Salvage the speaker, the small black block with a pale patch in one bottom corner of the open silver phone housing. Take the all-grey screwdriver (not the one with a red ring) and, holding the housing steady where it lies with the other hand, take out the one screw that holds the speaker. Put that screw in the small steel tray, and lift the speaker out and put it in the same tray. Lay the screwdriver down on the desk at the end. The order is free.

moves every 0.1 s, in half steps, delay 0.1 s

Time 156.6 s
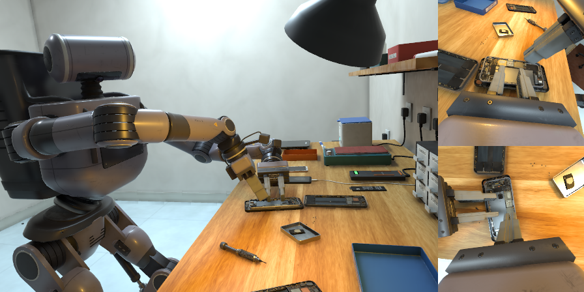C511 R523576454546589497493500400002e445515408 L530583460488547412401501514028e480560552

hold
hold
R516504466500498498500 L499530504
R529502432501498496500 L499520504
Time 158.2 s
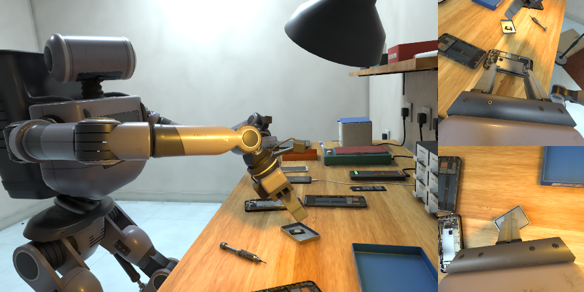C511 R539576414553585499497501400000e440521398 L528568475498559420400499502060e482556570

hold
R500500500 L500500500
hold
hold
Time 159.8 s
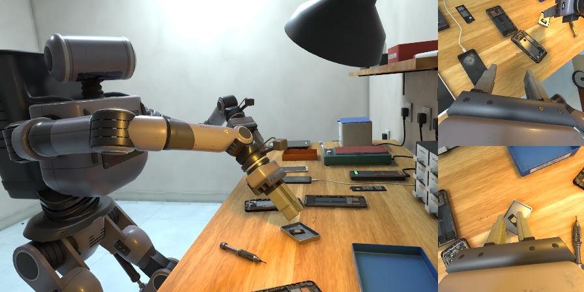C511 R536576419552576462445496416026e445517407 L524556506536572441415499447060e476548596

R492506511493536493500 L497494516504490503500
R492506511495534491500
R492508511495534493500 L500502498
R492510511495536493500
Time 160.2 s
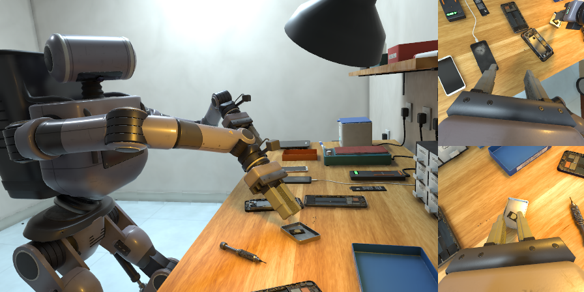C511 R534577421545572447426497433026e449519416 L523553511541574447421500439060e476546599

R492510513493536493500
R492510513493536493500
R492512513495532493500 L500500500
R495508507497520495500
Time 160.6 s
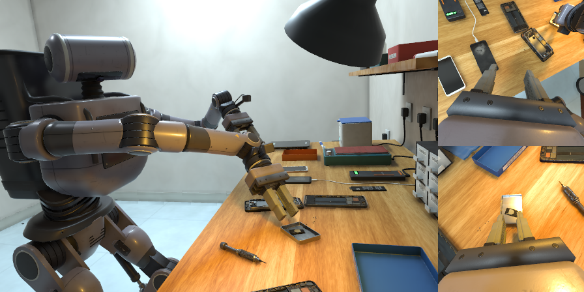C511 R533578423533567434411499455026e452524428 L523554511541575447421500439060e476546599

R498502502498508498500
hold
hold
hold
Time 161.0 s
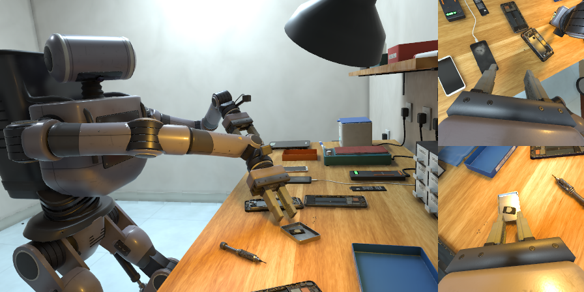C511 R532579424528566430407500463026e453526434 L523554511541574447421500439060e476546599

hold
R498500500
R496498499
R498498500
hold
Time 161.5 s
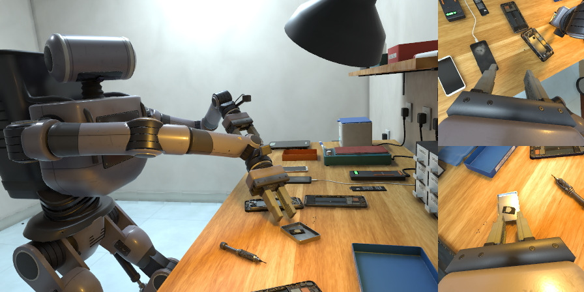C511 R532579424528566430407500463026e453526433 L523554511541574447421500439060e476546599

hold
hold
R500502500500500500492
R502504500
R502506500
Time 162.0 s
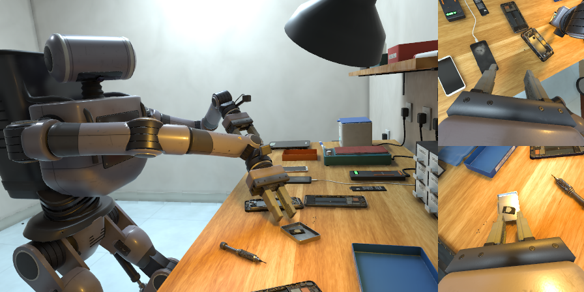C511 R532579424528566430407500463026e453526433 L523554511541574447421500439060e476546599

R502508500
R500510500
R500510500
R500508500
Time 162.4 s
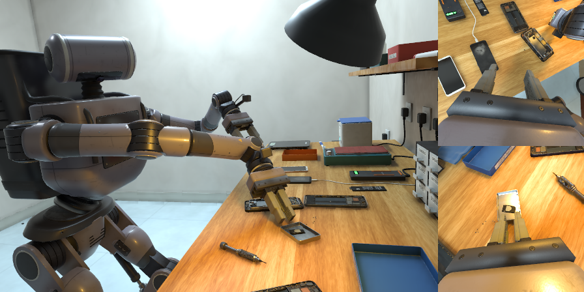C511 R532581424528566430407500463018e453527434 L523554511541574447421500439060e476546599

R500506500
R500504500
R500504500
R502504500
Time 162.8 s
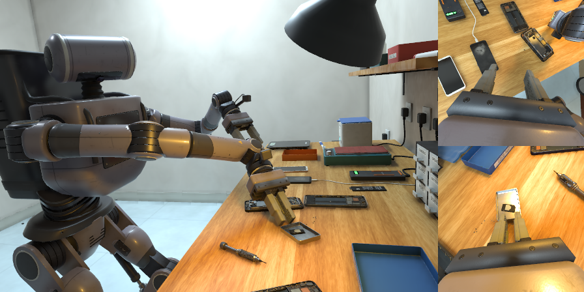C511 R532582424528566430407500463018e453528434 L523554511541574447421500439060e476546599

R500504500
R500504500
hold
R500504500
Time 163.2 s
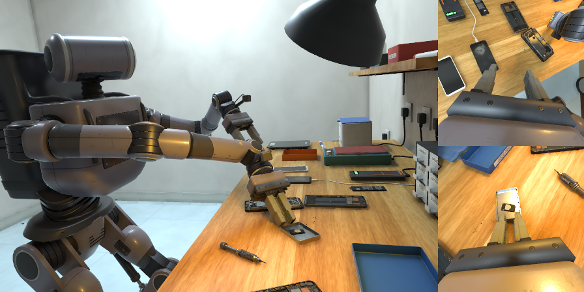C511 R532583424528566430407500463018e453529434 L523554511541574447421500439060e476546599

R500504502
R500504500
R500504500
R500500500
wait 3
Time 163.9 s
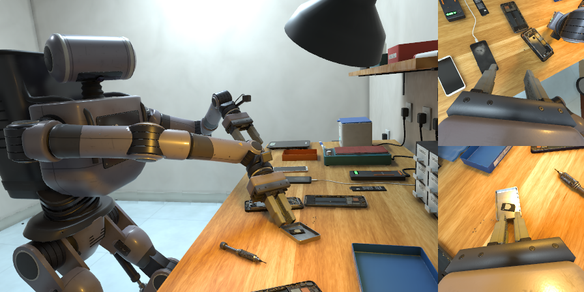C511 R532584424528566430407500463018e453529435 L523554511541574447421500439060e476546599

hold
hold
R500500500500500500497
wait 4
R500500500500500500497
hold
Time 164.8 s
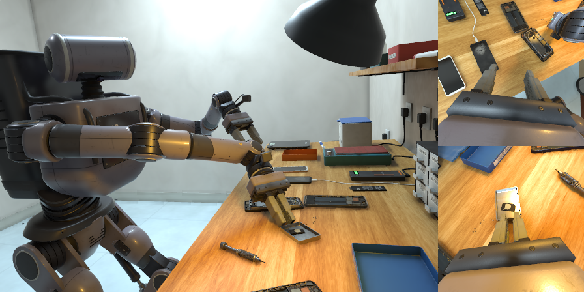C511 R532584424528566430407500463012e453529435 L523554511541574447421500439060e476546599

R500500500500500500497
hold
R500500500500500500497
hold
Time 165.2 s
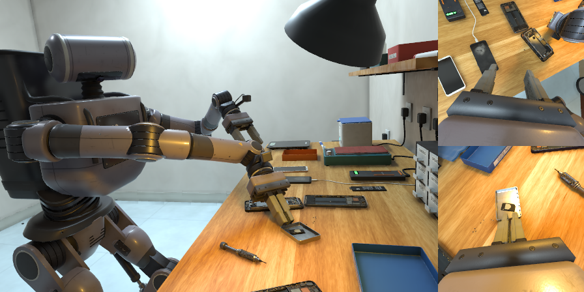C511 R532584424528566430407500463002e453529435 L523554511541574447421500439060e476546599

hold
hold
hold
hold
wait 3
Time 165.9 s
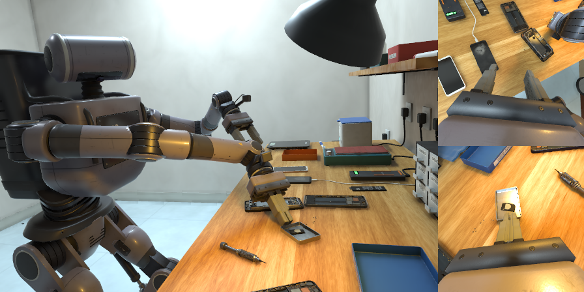C511 R532584424528566430407500463002e453529435 L523554511541574447421500439060e476546599

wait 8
R500496500
R500492500
R500486498
R503484496
R506484487500496500500
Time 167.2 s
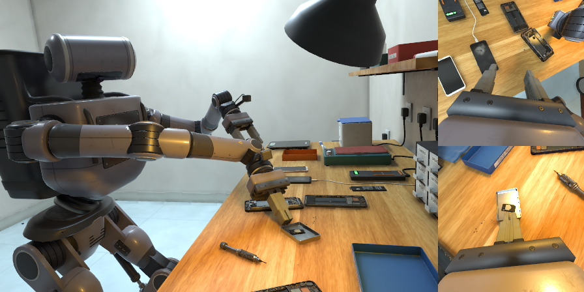C511 R532582424528566430407500463002e453528434 L523554511541574447421500439060e476546599

R510488477500494500500
R514494466502492502500
R516500462504490503500
R517502456504488501500
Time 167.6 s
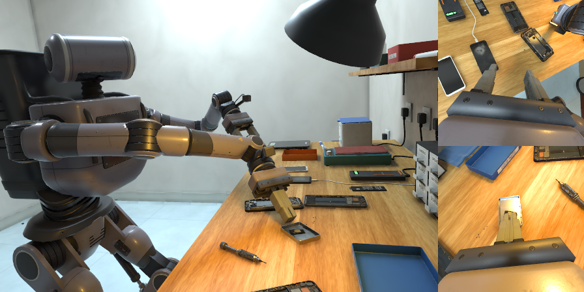C511 R534580420530566431409500460002e453526431 L523554511541574447421500439060e476546599

R517502458502488500500
R514504466502490500500
R510508473502492502500
R507512483
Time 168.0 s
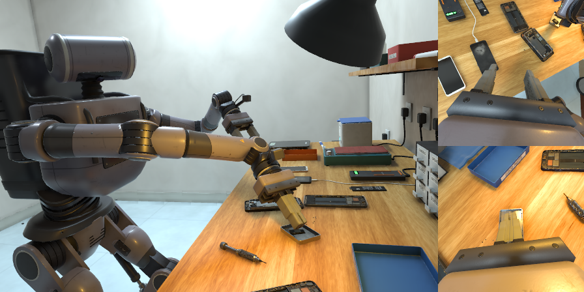C511 R537580412535568435412500453002e452526425 L523554511541574447421500439060e476546599

R504514490500498500500
hold
hold
hold
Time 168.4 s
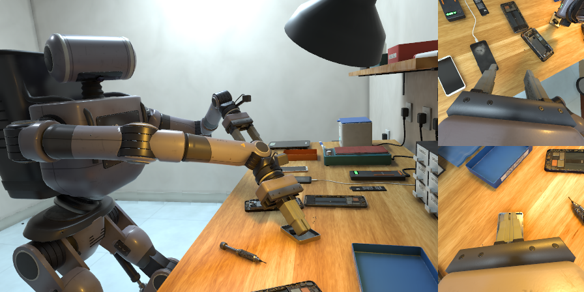C511 R538582409536568436413500450002e451528424 L523554511541575447421500439060e476546599

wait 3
R502502500
R502504500
hold
R498504500
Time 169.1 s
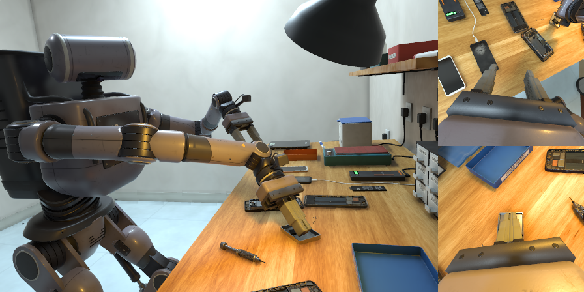C511 R538583409536568436413500451002e451528424 L523554511541574447421500439060e476546599

hold
R500504500
R500504500
hold
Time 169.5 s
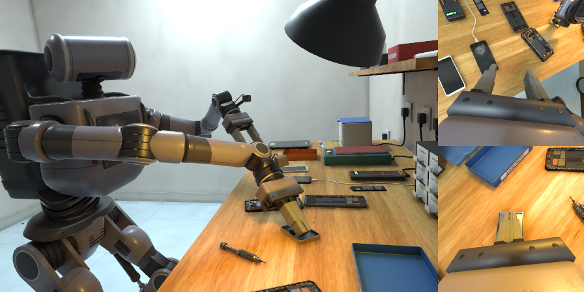C511 R538583409536568436413500451002e451528424 L523554511541574447421500439060e476546599

R500500500
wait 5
R500500500500500500512
hold
hold
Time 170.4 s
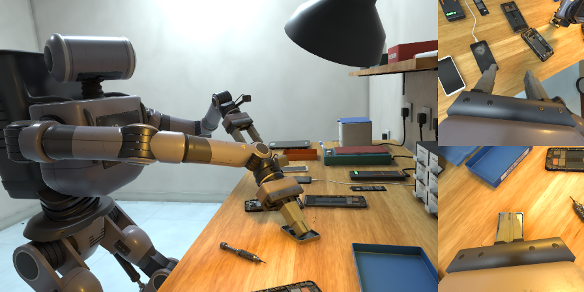C511 R538583409536568436413500451002e451528424 L523554511541574447421500439060e476546599

hold
hold
hold
hold
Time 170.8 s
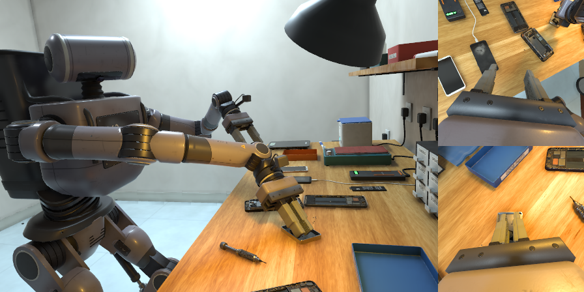C511 R538583409536568436413500450014e451528424 L523554511541574447421500439060e476546599

hold
hold
R500496500
R500490500
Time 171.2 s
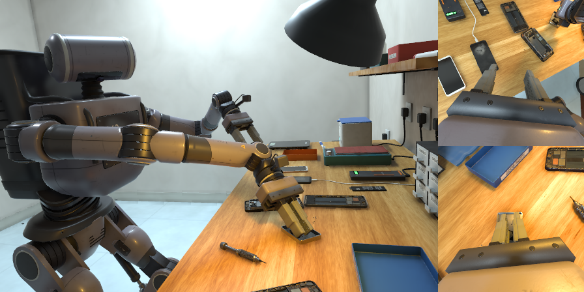C511 R538583409536568436413500450014e451528424 L523554511541574447421500439060e476546599

R497474504
R497460508500498500540
R492448511502488500540
R487446518504474503540
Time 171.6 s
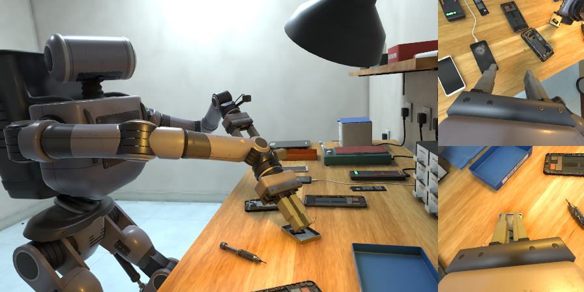C511 R538578410537568436413500450014e451525423 L523554511541574447421500439060e476546599

R475444518503466505540
R461444518503460505540
R445446513503460505519
R432450509503460505500e435450411
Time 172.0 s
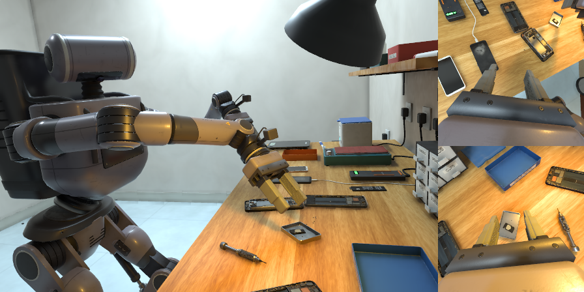C511 R533567414548570447427499432054e445515407 L523554511541574447421500439060e476546599

R422456508505460505500
R413462502505462505500
R417470499503468505500
R428478496501474504500
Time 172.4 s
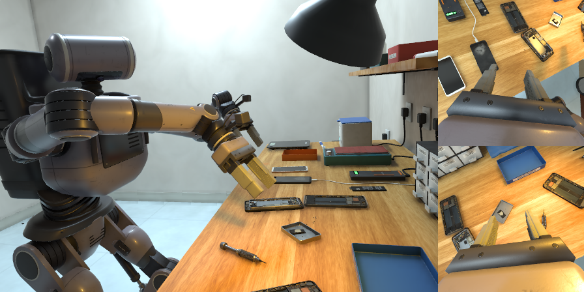C511 R517557415559573465449500414060e430507389 L523554511541574447421500439060e476546599

R448486498501482504500
R464492498502490502500
R482496499
R494500499500498500500
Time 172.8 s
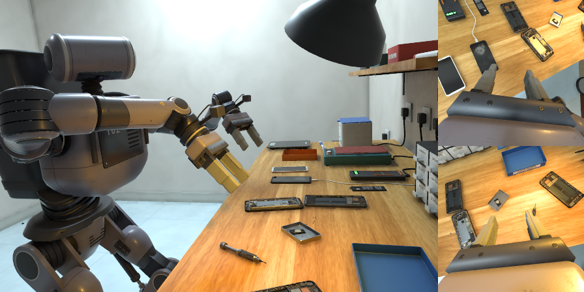C511 R505554415562574474461500408060e419505380 L523554511541574447421500439060e476546599

hold
R500502500
hold
hold
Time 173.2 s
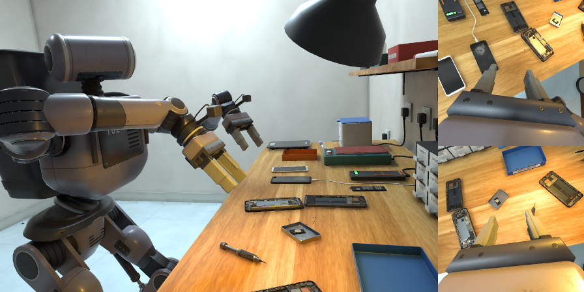C511 R504553415562574474462500408060e418505380 L523554511541575447421500439060e476546599

hold
hold
hold
hold
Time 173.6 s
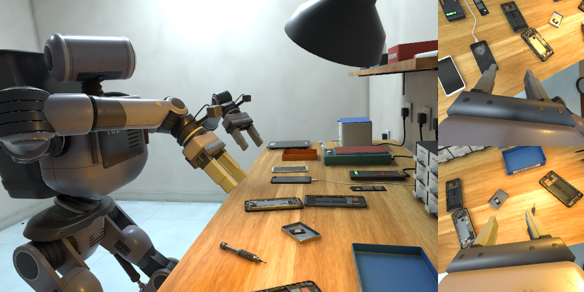C511 R504554415562574474462500408060e418505380 L523554511541574447421500439060e476546599

hold
hold
hold
hold
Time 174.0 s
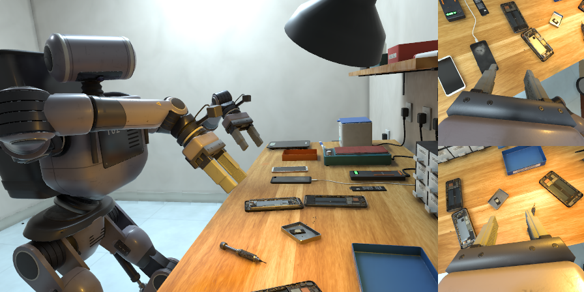C511 R504554415562574474462500408060e418505380 L523554511541574447421500439060e476546599

done
